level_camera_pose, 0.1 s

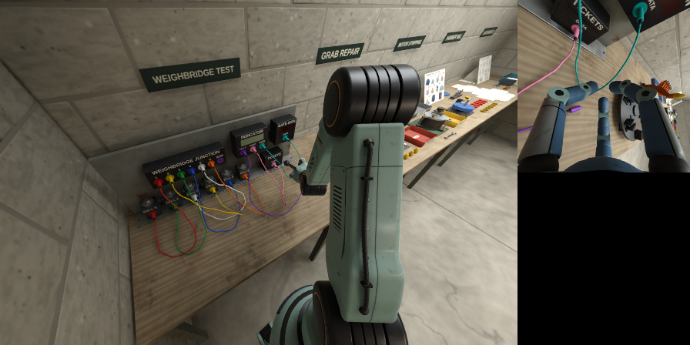R 196 555 610, 5 49 87, 89 -42 19, 21, tips 0 -18 146, 16 9 146, -16 9 147. Base. Camera 1567, 0 69 72, 100 0 0
R549639402505549587589458519021t500500500i500500500m500500500 B500500500

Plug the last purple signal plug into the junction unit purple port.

R553646402520552583591458504021t500501500i500499500m500501500
